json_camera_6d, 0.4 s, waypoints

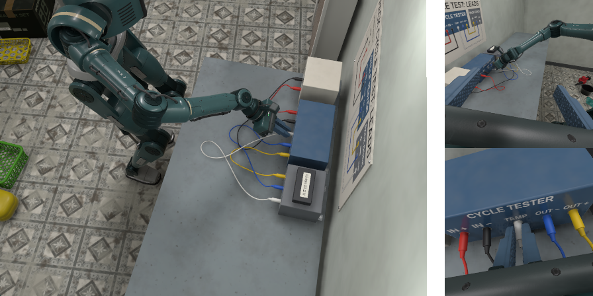R 212 -54 1361, 76 46 46, -23 85 -47, 11. L 0 -640 1333, 4 96 -28, -98 10 18, 110. Base. Camera 2043, -1 -48 -88
{"right": {"position": [0.212, -0.054, 1.361], "rotation": [0.608, -0.256, -0.751, -0.226, 0.851, -0.473], "gripper": 0.011}, "left": {"position": [0.000, -0.640, 1.333], "rotation": [-0.204, -0.267, -0.942, -0.978, 0.096, 0.184], "gripper": 0.110}, "base": [0.000, 0.000, 0.000]}

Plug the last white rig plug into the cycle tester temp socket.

{"right": {"position": [0.210, -0.055, 1.359], "rotation": [0.604, -0.247, -0.758, -0.235, 0.853, -0.465], "gripper": 0.026}, "left": {"position": [-0.001, -0.640, 1.333], "rotation": [-0.204, -0.267, -0.942, -0.978, 0.096, 0.185], "gripper": 0.110}, "base": [0.000, 0.000, 0.000]}
